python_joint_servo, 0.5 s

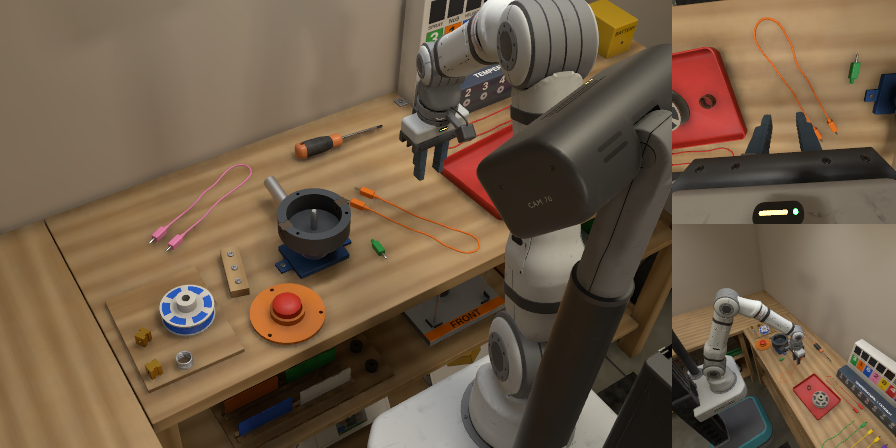R joints 20 19 114 0 46 -19, 498 -157 956, 1 -1 -100, 1 100 -1, 31. Torso joints 469. Base. Camera -334 593 1920, 59 -39 -71, -54 -84 2
arm.servo_j([0.341, 0.334, 1.990, -0.008, 0.807, -0.330])
arm.gripper.move(0.031)
torso.move(0.469)
base.move(0.000, 0.000, 0.000)

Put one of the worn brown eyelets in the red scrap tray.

arm.servo_j([0.056, 0.254, 2.015, -0.003, 0.866, -0.050])
